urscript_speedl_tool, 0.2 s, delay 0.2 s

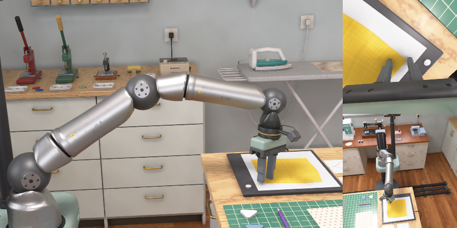R 255 627 1349, -7 100 -6, -73 -10 -68, 32. Base. Camera 1554, -1 30 95, 100 3 0

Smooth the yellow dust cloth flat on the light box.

speedl(in_tool([0.000, -0.002, -0.004, -0.10, 0.03, 0.00]), a=5)
rq_move(197)
set_base([0.000, 0.000, 0.00])
